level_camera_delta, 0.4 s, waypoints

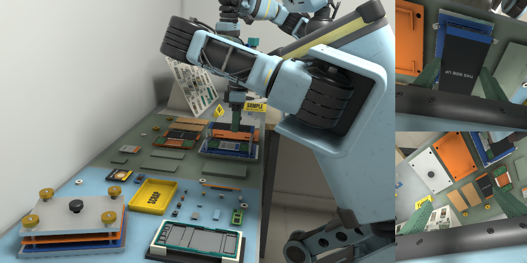R 112 154 1215, 0 100 0, -48 0 -88, 110. L 142 356 1042, 0 100 0, -21 0 -98, 70. Base. Camera 1221, 1 35 94, 100 -3 0

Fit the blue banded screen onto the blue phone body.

R499500500 L509544502499500500495 B500500500
